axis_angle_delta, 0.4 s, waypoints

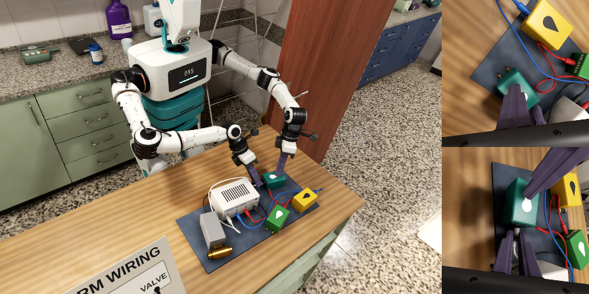R 584 -16 38, 51 19 -84, 82 -39 41, 11. L 623 62 72, 8 -17 -98, 58 -79 19, 0. Base. Camera 952 -699 919, -47 56 -68, 71 70 8

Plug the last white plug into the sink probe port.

right position: 0.5 1.5 0.3; rotation: 0.73 -0.39 0.56 2.4; gripper: 0.0
left position: -0.4 -0.2 -2.1; rotation: -0.26 0.95 -0.16 2.0; gripper: 0.0
base: 0.0 0.0 0.0
